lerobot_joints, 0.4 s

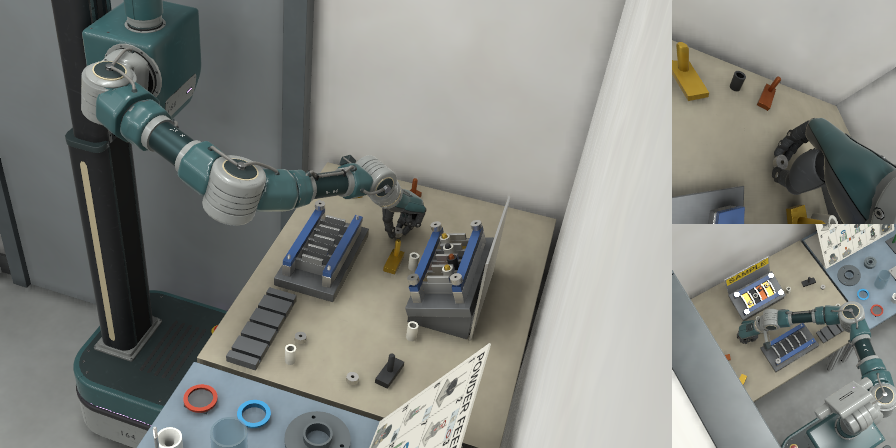R joints 81 23 -99 79 86 -38 -4, 604 66 18, 0 0 -100, 51 86 0, 14, tips 15 32 124, 25 60 126, 7 62 125, -9 41 58, -21 39 53. Torso joints 633. Base. Camera 909 -1338 1170, -24 74 -63, 94 34 5
{"j1.pos": 80.5, "j2.pos": 22.9, "j3.pos": -99.4, "j4.pos": 78.5, "j5.pos": 85.8, "j6.pos": -38.4, "j7.pos": -3.7, "grip.pos": 15, "thumb_x.pos": 14.9, "thumb_y.pos": 31.9, "thumb_z.pos": 124.5, "index_x.pos": 24.5, "index_y.pos": 60.0, "index_z.pos": 125.7, "middle_x.pos": 6.5, "middle_y.pos": 61.9, "middle_z.pos": 124.9, "ring_x.pos": -9.4, "ring_y.pos": 40.5, "ring_z.pos": 58.3, "little_x.pos": -21.0, "little_y.pos": 39.4, "little_z.pos": 53.2, "t1.pos": 632.8, "forward.pos": 0.0, "left.pos": 0.0, "turn_left.pos": 0.0}

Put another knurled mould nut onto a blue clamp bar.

{"j1.pos": 86.7, "j2.pos": 25.8, "j3.pos": -97.8, "j4.pos": 83.9, "j5.pos": 89.0, "j6.pos": -43.3, "j7.pos": -2.2, "grip.pos": 0, "thumb_x.pos": 16.7, "thumb_y.pos": 44.6, "thumb_z.pos": 120.8, "index_x.pos": 22.7, "index_y.pos": 52.5, "index_z.pos": 123.1, "middle_x.pos": 6.3, "middle_y.pos": 57.5, "middle_z.pos": 123.5, "ring_x.pos": -9.9, "ring_y.pos": 41.4, "ring_z.pos": 56.6, "little_x.pos": -20.8, "little_y.pos": 39.8, "little_z.pos": 52.0, "t1.pos": 631.7, "forward.pos": -0.1, "left.pos": -0.1, "turn_left.pos": 0.0}
